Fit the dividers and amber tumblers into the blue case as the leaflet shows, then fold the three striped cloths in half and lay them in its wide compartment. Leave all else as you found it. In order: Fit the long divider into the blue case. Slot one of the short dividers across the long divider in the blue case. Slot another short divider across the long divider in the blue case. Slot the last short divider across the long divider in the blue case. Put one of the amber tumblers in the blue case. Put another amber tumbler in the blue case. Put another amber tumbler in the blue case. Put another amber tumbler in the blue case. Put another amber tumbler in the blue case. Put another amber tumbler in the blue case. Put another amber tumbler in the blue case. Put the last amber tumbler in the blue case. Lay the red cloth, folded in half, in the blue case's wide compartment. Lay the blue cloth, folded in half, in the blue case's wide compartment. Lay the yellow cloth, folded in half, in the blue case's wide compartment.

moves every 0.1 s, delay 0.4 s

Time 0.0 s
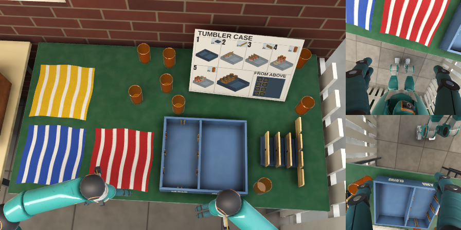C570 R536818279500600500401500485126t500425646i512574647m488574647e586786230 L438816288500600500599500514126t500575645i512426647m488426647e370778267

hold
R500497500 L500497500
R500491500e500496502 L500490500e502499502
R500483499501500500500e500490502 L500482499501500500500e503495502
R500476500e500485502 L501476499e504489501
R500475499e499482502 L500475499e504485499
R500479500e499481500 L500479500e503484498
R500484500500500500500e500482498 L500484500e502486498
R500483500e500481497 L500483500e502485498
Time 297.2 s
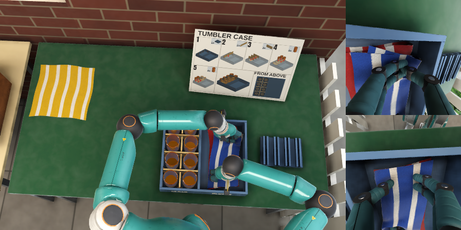C570 R546858314500600501400500505039t500471646i512528646m488528647e613794281 L557857355543590498590457496000t500503643i512501645m488501645e457800347

L499501503
L500501502
hold
hold
L500501503
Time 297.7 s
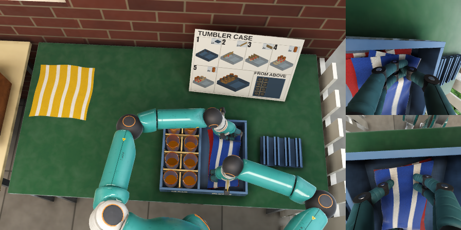C570 R546858314500600501400500505040t500471646i512528646m488528646e613794281 L556857357543590497590457496000t500503643i512501645m488501645e457800347

L500501505
L500499504
Rt500498500 L500497502
R500500499i500503502 L501494501
R500496499498500500500 L501491500
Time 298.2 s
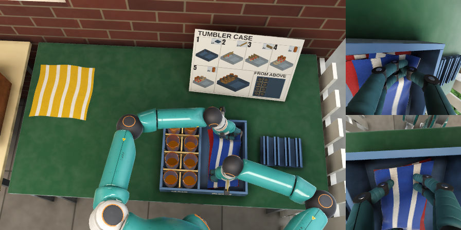C570 R546858314500600501400500505040t500471646i512528646m488528646e613794281 L556857358543590498590457496000t500503643i512501645m488501645e457800347

R500491499m500500501 L499486500
R500486500t500496500i500505500m500504500 L497482500t500484491m500513493
R501479500i500503499m500504500 L494478500501500501500t500495496i500503497m500503497
R501473500500500499500 L491474499501500504500t500515501i500482501m500489500
R500470500i500500499 L490470498500501507500t500525502i500467502m500468502
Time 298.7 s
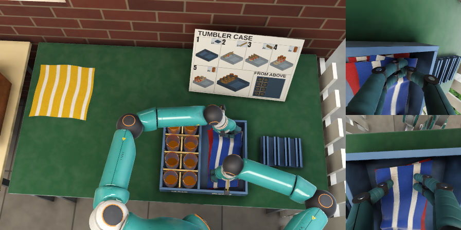C570 R546855314500600499400500505043t500470646i512531648m488529647e613793281 L556852359543590498590457496000t500503643i512501645m488501645e457797347

R500468501 L491470497500500510500t500530503i500470502m500470502
R500467501 L492470497501500513500i500479501
R500467500 L492470496501500515500m500489499
R500470500 L492473497500500516500t500504500m500495500
R500474501 L492476497500500516500m500497500
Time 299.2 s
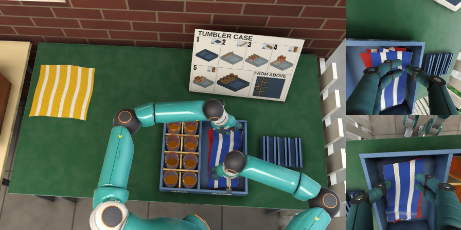C570 R546839314500600499400500505049t500466646i512533647m488533647e613785282 L551837358532595499595468495037t500527645i512473647m488475647e457787349

R501479501 L494480497501500515500
R500484500 L496485498501500513500
R500491500 L498492499
L499497500501500502500
hold
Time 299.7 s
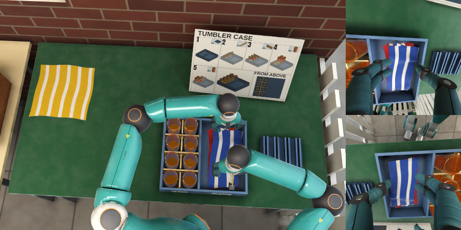C570 R546825314500600499400500505049t500466646i512533647m488533647e613776282 L546824356507600500600493495050t500534646i512468647m488467647e469774346

hold
hold
hold
L500501500
L500502500
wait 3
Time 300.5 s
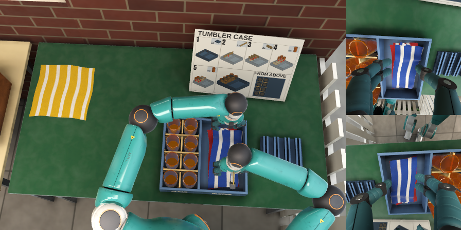C570 R546823314500600499400500505049t500466646i512533647m488533647e613775282 L546822356500600501600500495050t500534646i512468647m488467647e472772345

B500501500
B500503501
B499507502
B499511504
B499514505
B498517506
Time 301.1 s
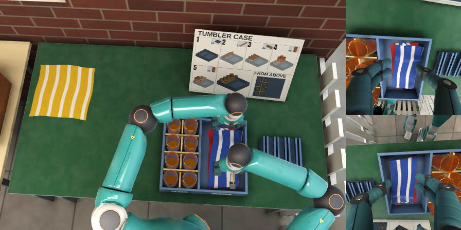C570 R545823314500600499400500505049t500466646i512533647m488533647e612775283 L545823356500600501600500495050t500534646i512468647m488467647e471772345

L500500501 B498521507
B498524508
B497526509
B497529510
B497531511
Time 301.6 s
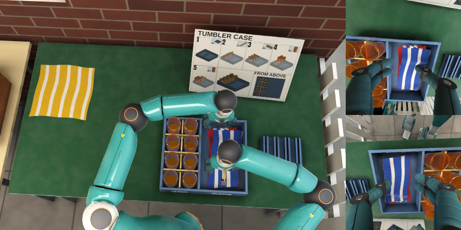C570 R536823318500600499400500503049t500466646i512533647m488533647e603775287 L535823359500600501600500497050t500534646i512468647m488467647e461772347

B497533512
B496534512
B496536512
B496537513
B496538514
